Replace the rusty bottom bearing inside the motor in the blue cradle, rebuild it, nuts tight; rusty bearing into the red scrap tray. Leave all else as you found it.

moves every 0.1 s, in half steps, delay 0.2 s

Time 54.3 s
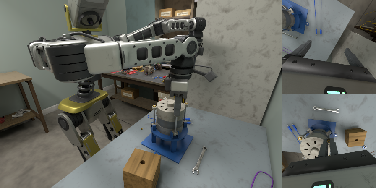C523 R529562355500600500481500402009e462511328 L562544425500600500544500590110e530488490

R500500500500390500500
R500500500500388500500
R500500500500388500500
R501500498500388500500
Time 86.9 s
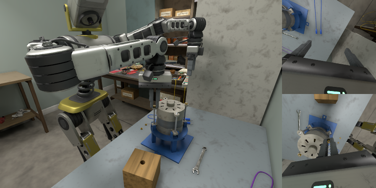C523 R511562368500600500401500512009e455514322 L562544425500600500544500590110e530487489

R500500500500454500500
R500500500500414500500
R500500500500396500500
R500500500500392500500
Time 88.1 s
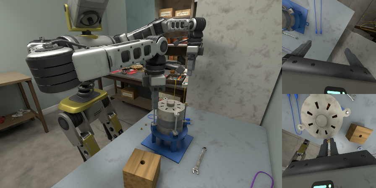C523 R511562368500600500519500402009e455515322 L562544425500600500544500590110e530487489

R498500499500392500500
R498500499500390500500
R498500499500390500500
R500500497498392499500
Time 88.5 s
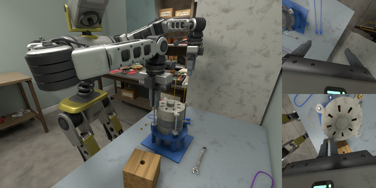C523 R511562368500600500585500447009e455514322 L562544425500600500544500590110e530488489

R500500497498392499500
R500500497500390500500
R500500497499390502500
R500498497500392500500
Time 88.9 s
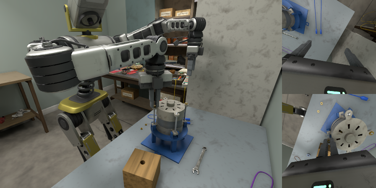C523 R511562368500600500597500526009e455514322 L562544425500600500544500590110e530487489

R501500498500392500500
R501500498498392499500
R501500498498392499500
R501500498498390499500
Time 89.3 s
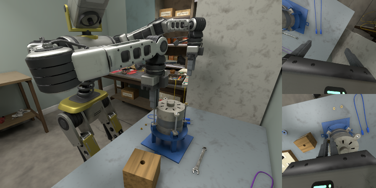C523 R511562368500600501555500583009e455515322 L562544425500600500544500590110e530487489

R501498498500390500500e498494499
R501498498500398500500 Le503506503
R501500498500438500500
R501500498498478499500
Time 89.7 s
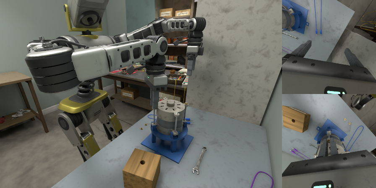C523 R511562368500600500477500597009e455515322 L562544425500600500544500590110e530487489

hold
hold
R502500501500502500510
hold
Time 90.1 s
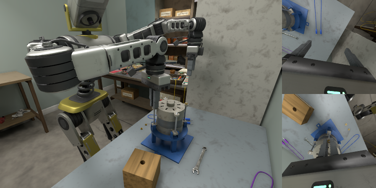C523 R511562368500600500450500587009e455514322 L562544425500600500544500590110e530488490

hold
R500500500
R500500500500526500500
R500500500500572500500
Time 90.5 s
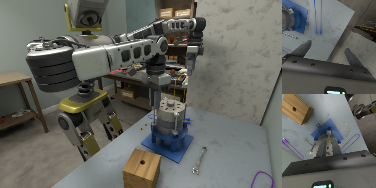C523 R511562368500600500451500587019e456514322 L562544425500600500544500590110e530488490

R500500500500604500500
R500500500500614500500
R500500500500616500500
R500500500500616500500
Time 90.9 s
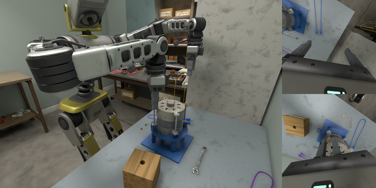C523 R511562368500600500506500600019e455515322 L562544425500600500544500590110e530488490

R500500500500616500500e497496497
R500500500500616500500
R500500500500614500500
R500500500500614500500
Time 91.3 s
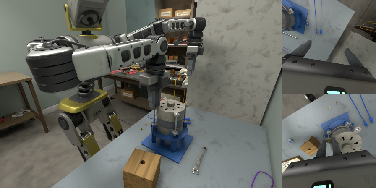C523 R511562368500600500580500560019e455515322 L562544425500600500544500590110e530488490

R500500500500616500500
R499500502500616500500
R500500500500616500500e500494497
R500500500500616500500
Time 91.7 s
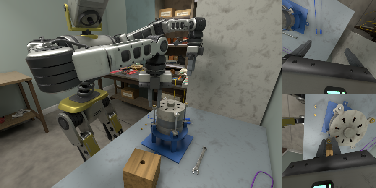C523 R511562368500600500597500477019e456515322 L562544425500600500544500590110e530488490

R500500500500616500500
R500498500500616500500
R500500500500616500500
R500500500500616500500
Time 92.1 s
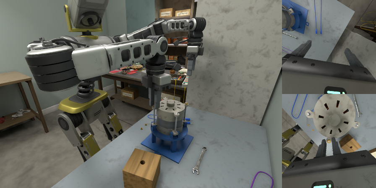C523 R511562368500600500545500411019e455514322 L562544425500600500544500590110e530489490

R500500500500616500500
R500500500500616500500
R500500500500614500500
R500500500500614500500
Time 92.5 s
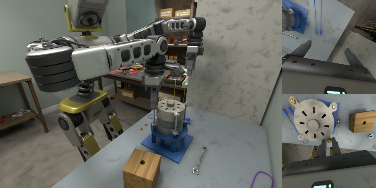C523 R511562368500600500460500408019e455514322 L562544425500600500544500590110e530489490

R500500500500616500500
R500500500500616500500
R500500500500590500481e498494499
R500500500500544500500
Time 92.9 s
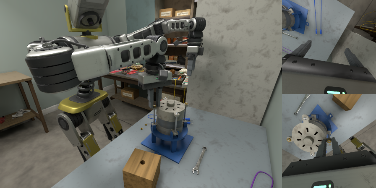C523 R511562368500600500404500471019e455515322 L562544425500600500544500590110e530489490

hold
hold
R500500500500474500500
R500500500500428500500
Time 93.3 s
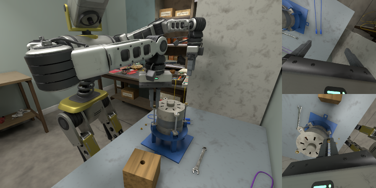C523 R511562368500600500400500501009e455514322 L562544425500600500544500590110e530488490

R500500500500394500500
R500500500500384500500
R500500500500384500500
R500500500500386500500
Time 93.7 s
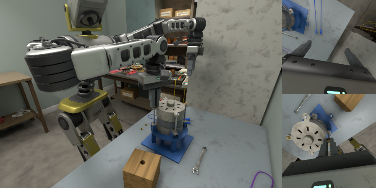C523 R511562368500600500410500456009e455514322 L562544425500600500544500590110e530488490

R500500500500386500500
R500500500500384500500
R500500500500384500500
R500500500500384500500
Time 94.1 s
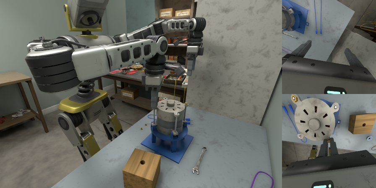C523 R511562368500600500476500403009e455515322 L562544425500600500544500590110e530488490

R500500500500384500500
R500500500500384500500e501490498
R500500500500384500500
R500500500500384500500
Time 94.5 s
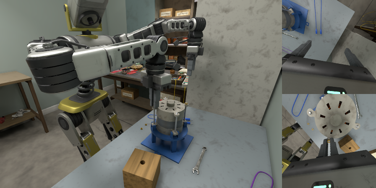C523 R511562368500600500567500426009e456515323 L562544425500600500544500590110e530488490

R500500500500384500500
R500500500500384500500
R500500500500384500500
R500500500500386500500
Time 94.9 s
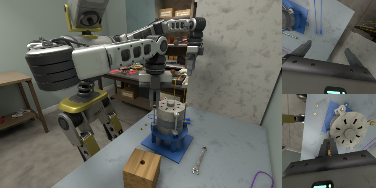C523 R511562368500600500600500504009e456514322 L562544425500600500544500590110e530488490

R500500500500386500500
R500500500500384500500
R500500500500384500500
R500500500500384500500
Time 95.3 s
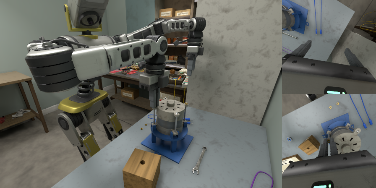C523 R511562368500600500570500572009e455514322 L562544425500600500544500590110e530488490

R500500500500384500500
R500500500500384500500
R500500500500410500500
R500500500500456500500
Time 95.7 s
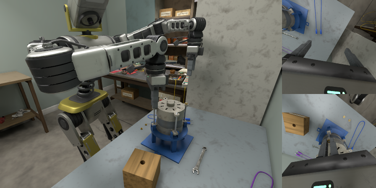C523 R511562368500600500479500598009e455515322 L562544425500600500544500590110e530488490

hold
hold
R500500500500500500510
hold
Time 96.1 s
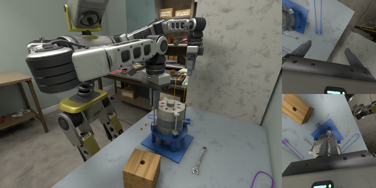C523 R511562368500600500450500587009e455515322 L562544425500600500544500590110e530488490

hold
hold
R500500500500510500500
R500500500500550500500e498494499
R500500500500592500500
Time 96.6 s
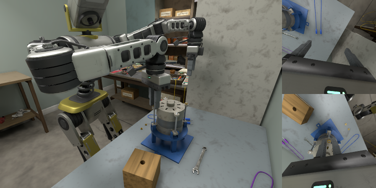C523 R511562368500600500450500587019e455515322 L562544425500600500544500590110e530488490

R500500500500610500500
R500500500500614500500
R500500500500616500500
R500500500500616500500
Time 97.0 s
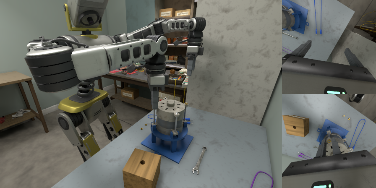C523 R511562368500600500505500600019e455514322 L562544425500600500544500590110e530488490

R500500500500616500500
R500500500500616500500e501494498
R500500500500616500500
R500500500500616500500
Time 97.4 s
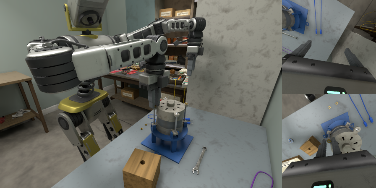C523 R511562368500600500580500560019e455515322 L562544425500600500544500590110e530488490

R501498498500616500500
R500500500500616500500
R500500500500616500500
R500500500500614500500
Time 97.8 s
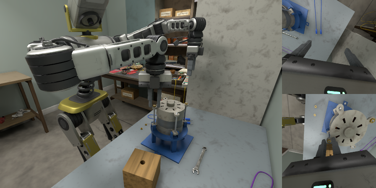C523 R511562368500600500597500477019e456514322 L562544425500600500544500590110e530489490

R500500500500614500500
R500500500500616500500
R500500500500616500500
R500500500500616500500
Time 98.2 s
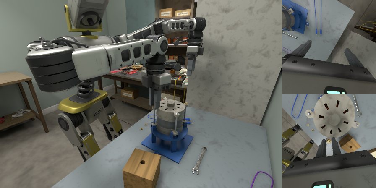C523 R511562368500600500545500411019e456514323 L562544425500600500544500590110e530489490

R500500500500616500500e500494500
R500500500500616500500
R500500500500616500500
R500502500500616500500
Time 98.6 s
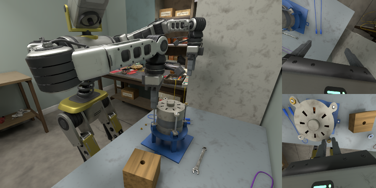C523 R511562368500600500471500404019e455514322 L562544425500600500544500590110e530488490

R500500500500616500500
R500500500500608500481
R500500500500566500500
R500500500500524500500
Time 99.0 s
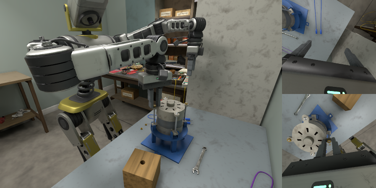C523 R511562368500600500404500471019e455514322 L562544425500600500544500590110e530488490

hold
R500500500500492500500
R502500501500450500500
R502500501500408500500
